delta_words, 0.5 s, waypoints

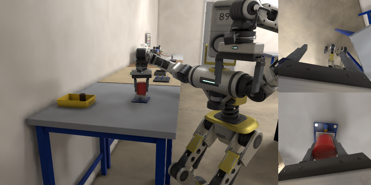R 14 303 1178, 0 100 0, -100 0 -10, 55. L 287 137 604, 0 100 0, -54 0 84, 110. Base. Camera 365, 0 26 97, 100 0 0

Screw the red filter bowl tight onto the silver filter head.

R away 1 ccw 2 open 30 L right 0 B500500500
